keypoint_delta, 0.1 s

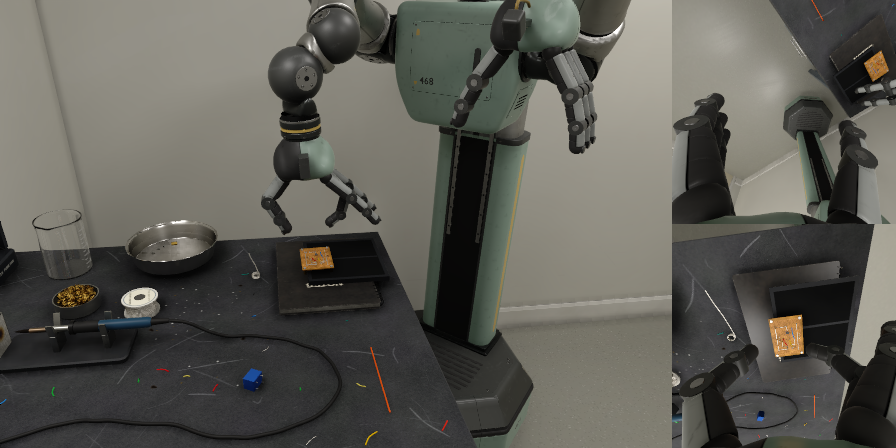R -40 348 725, 7 100 1, 99 -7 9, 53, tips 0 -39 140, 23 102 130, 0 32 137, -23 102 130. L 219 151 594, 0 100 0, -79 0 61, 126, tips 0 76 145, 23 -74 147, 0 -74 147, -23 -74 147. Camera 433, 0 43 90, 100 0 0

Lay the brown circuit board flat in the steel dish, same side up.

R510517488506501496496501502t500505496i500499501m500496499r500499501 L500500500500500500500500500
